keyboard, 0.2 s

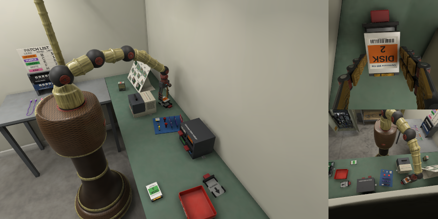R -18 959 1469, -2 100 -2, -74 -3 -67, 69. Base. Camera 1036, -1 60 80, 100 2 0

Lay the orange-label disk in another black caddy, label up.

> a1 f16 w7 x12
